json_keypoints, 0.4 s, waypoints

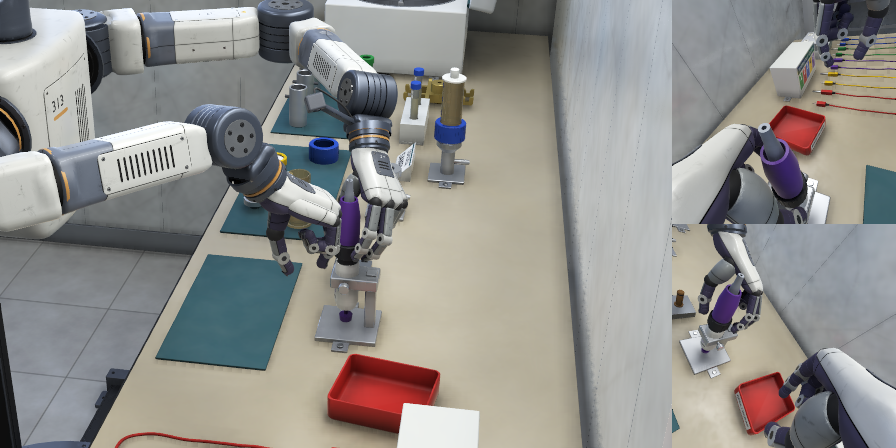R 519 -227 214, 1 1 -100, 87 50 1, 17, tips 15 24 124, 15 69 126, 7 43 74, -10 40 66, -21 39 60. L 553 -45 144, -31 -26 -92, -66 75 1, 47, tips 15 -15 124, 23 -77 126, 5 -77 125, -10 -41 62, -21 -40 56. Camera 713 -1379 897, -12 87 -47, 99 15 2
{"right": {"points": [517.2, -227.5, 334.3, 502.5, -235.9, 214.0, 535.0, -217.2, 214.6], "thumb": [15.2, 23.9, 124.1], "index": [15.4, 69.3, 125.7], "middle": [6.6, 43.5, 73.7], "ring": [-10.0, 40.5, 66.1], "little": [-21.5, 39.4, 59.7]}, "left": {"points": [589.4, -13.7, 254.0, 530.7, -19.4, 144.2, 574.9, -70.2, 143.9], "thumb": [15.0, -14.9, 124.4], "index": [23.2, -77.2, 125.6], "middle": [5.5, -77.3, 124.8], "ring": [-10.1, -40.7, 61.7], "little": [-21.5, -39.6, 55.6]}}

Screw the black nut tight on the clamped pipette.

{"right": {"points": [517.4, -227.2, 334.2, 502.8, -235.8, 214.0, 535.2, -217.1, 214.5], "thumb": [15.1, 23.4, 124.1], "index": [15.3, 69.0, 125.7], "middle": [6.6, 43.6, 73.9], "ring": [-10.1, 40.5, 65.6], "little": [-21.3, 39.4, 59.7]}, "left": {"points": [566.9, 1.0, 253.8, 520.0, -34.5, 144.1, 582.7, -55.5, 144.0], "thumb": [15.3, -15.7, 124.4], "index": [23.6, -77.9, 125.5], "middle": [6.5, -77.3, 125.8], "ring": [-10.1, -40.3, 65.9], "little": [-21.4, -39.5, 59.5]}}
